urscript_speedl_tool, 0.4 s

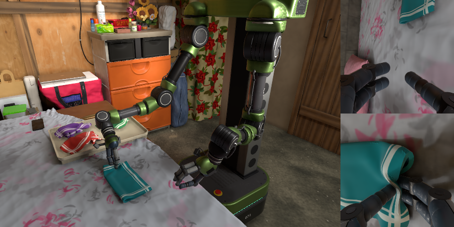R -272 701 936, 14 93 -34, -58 36 73, 2, tips 0 -10 147, 12 8 148, -12 10 147. L 36 591 682, -83 52 -22, 45 84 29, 21, tips 0 19 146, 12 -18 146, -12 -18 146. Base. Camera 1192, 0 41 91, 100 0 0

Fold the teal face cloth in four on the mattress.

speedl(in_tool([0.000, -0.001, 0.003, 0.01, 0.00, 0.00]), a=5) # right
rq_move(255) # right
set_thumb([0.000, -0.004, 0.001]) # right
set_index([0.000, 0.004, -0.001]) # right
set_middle([0.000, -0.013, 0.000]) # right
speedl(in_tool([0.000, 0.000, 0.000, 0.00, 0.00, 0.00]), a=5) # left
rq_move(212) # left
set_thumb([0.000, 0.000, 0.000]) # left
set_index([0.000, 0.000, 0.000]) # left
set_middle([0.000, 0.000, 0.000]) # left
set_base([0.000, 0.000, 0.000])
